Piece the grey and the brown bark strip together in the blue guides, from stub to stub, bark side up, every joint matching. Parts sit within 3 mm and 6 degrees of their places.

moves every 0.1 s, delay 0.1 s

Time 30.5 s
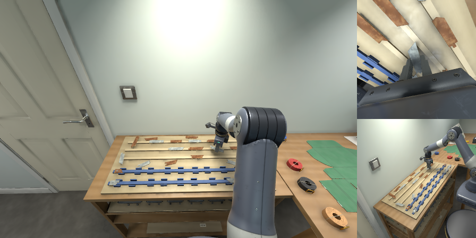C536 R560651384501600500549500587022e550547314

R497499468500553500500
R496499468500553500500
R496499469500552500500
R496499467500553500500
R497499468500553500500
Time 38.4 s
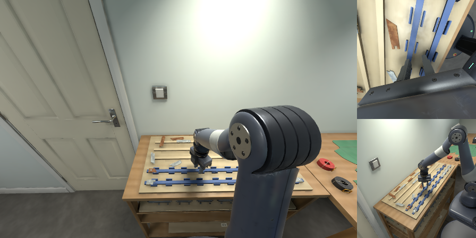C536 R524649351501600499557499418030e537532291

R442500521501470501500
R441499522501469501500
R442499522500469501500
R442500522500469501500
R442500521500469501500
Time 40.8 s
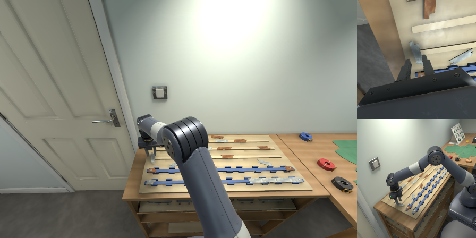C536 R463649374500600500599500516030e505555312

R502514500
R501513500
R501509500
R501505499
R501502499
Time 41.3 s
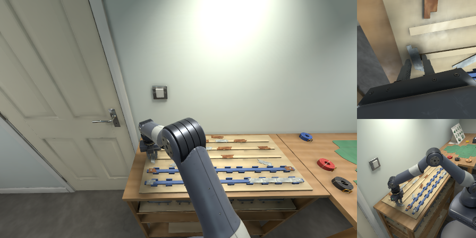C536 R464656374501600500599499516030e504557313

hold
hold
R500499499500500500485
hold
hold
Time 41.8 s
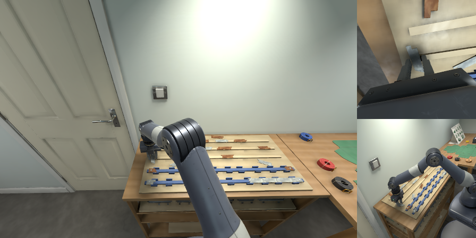C536 R464657374501600500599499516029e504557314

hold
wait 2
R501496499500500500504
R501492499
R502487498500498500500
R503486495500495500500
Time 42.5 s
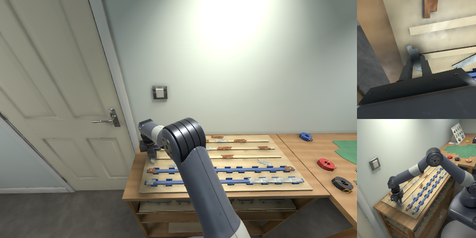C536 R464655374501600500599499516022e504557313

R507489487500487500500
R510492479500478500500
R514496470500468500500
R518498463500459500500
R521499459500455500500
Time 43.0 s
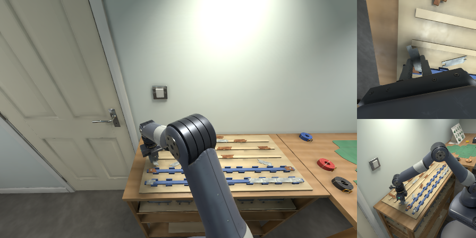C536 R469651364501600500584499554022e508549307

R521499458499453499500
R520501459499454499500
R518503463499458500500
R515504470500466500500
R511504478500475500500
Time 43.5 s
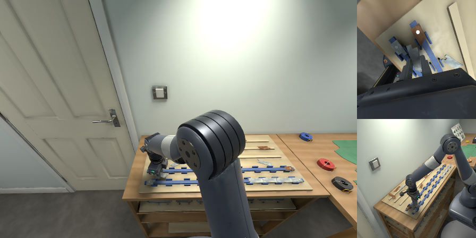C536 R479652343501600500518500598022e515538294

R507503486500484500500
R505502492499492500500
R502500497500497500500
R501499499500499500500
hold
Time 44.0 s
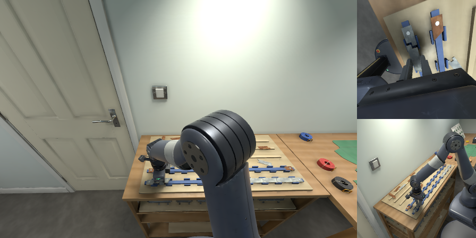C536 R481654338501600500498500600022e517536290

R501500500
hold
R501503500
R501505500
R501506499
R501504499
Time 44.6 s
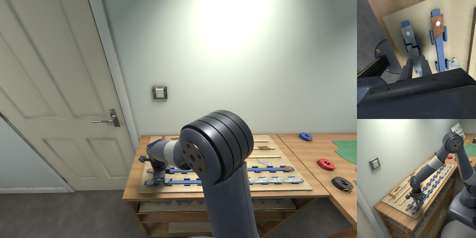C536 R481655338501600500497500600022e516537291

R501503499501499500500
R501503500
R500502499
R499501499
R499501499
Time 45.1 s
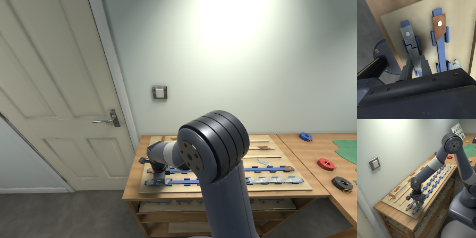C536 R481657338501600501497499600022e515537292

R500502499
hold
hold
R501501499499500500510
R501501499499500500508
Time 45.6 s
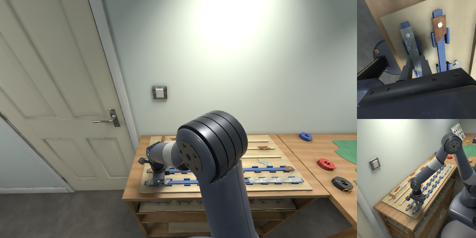C536 R481658338501600501497499600022e515538292

hold
hold
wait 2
R501495500
R501491500
R502487502
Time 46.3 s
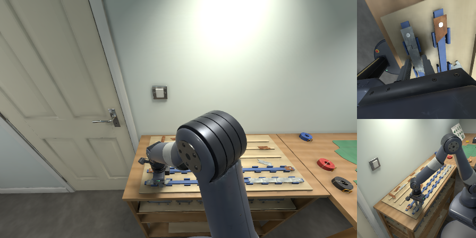C536 R481657338501600500497500600030e515538292

R504486507
R509488518
R514492530
R520496545
R525499556500501500500
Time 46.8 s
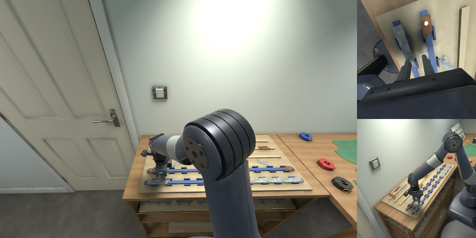C536 R484651345501600500497500600030e518537293

R527500562
R529500565
R529500565
R529499564
R528499562501501501500
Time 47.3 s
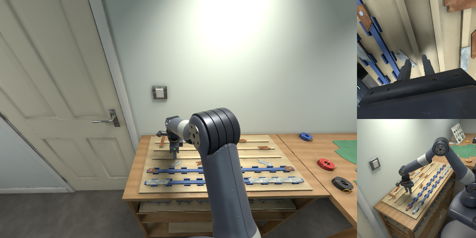C536 R498651378501600499498501600030e522548312

R525500557
R520500546501500500500
R515499532
R509499519
R505499510
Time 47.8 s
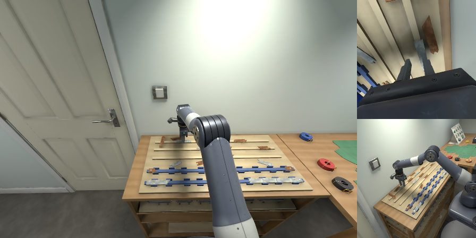C536 R509651405501600500498500600030e526564328

R502499504
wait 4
R500499499
hold
R500499499
R500499499
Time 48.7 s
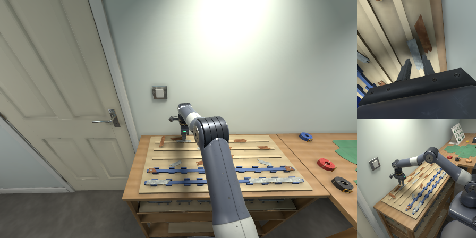C536 R510651408501600500498500600030e527566330

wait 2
R500503499
R500507499
R500510499
R501510499
R501509498
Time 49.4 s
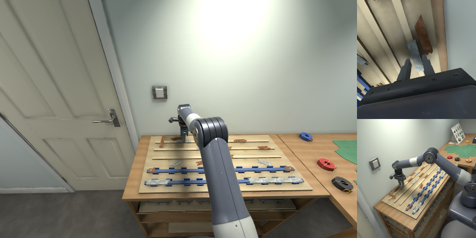C536 R510654409501600500498500600030e527567331

R501507499
R501504499
R501502499
hold
hold
